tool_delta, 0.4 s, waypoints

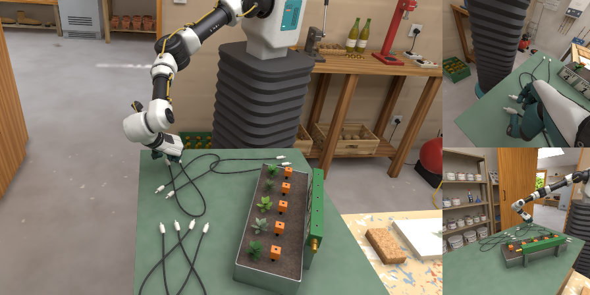R -117 665 950, -14 93 34, 91 -1 41, 14, tips 17 26 106, 17 66 107, 6 44 74, -10 41 65, -21 39 59. Base. Camera 701, 5 54 84, 100 -9 0

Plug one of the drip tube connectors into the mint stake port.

R496502512501501499489t501510497i502490496m501500498r500500498l500500499 B500500500
